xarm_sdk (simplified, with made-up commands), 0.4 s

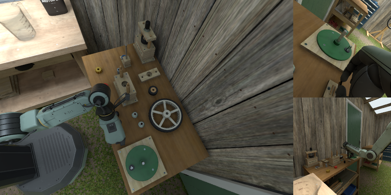R 621 -187 846, 0 0 -100, -13 -99 0, 4, tips 22 38 129, 24 69 131, 8 53 85, -13 49 75. Camera 634 -290 1563, 25 29 -92, 89 -44 11
arm.set_servo_cartesian([621.3, -187.0, 846.5, -179.9, -0.1, -7.4])
arm.set_gripper_position(28)
arm.move_thumb(22.3, 37.8, 128.9)
arm.move_index(24.3, 68.7, 131.0)
arm.move_middle(8.0, 52.8, 84.8)
arm.move_ring(-13.4, 49.2, 75.4)

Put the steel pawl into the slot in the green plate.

arm.set_servo_cartesian([617.8, -236.6, 865.8, -180.3, -0.6, -7.9])
arm.set_gripper_position(9)
arm.move_thumb(22.4, 39.7, 128.4)
arm.move_index(24.4, 67.1, 130.3)
arm.move_middle(7.9, 52.7, 84.7)
arm.move_ring(-13.4, 49.2, 76.2)
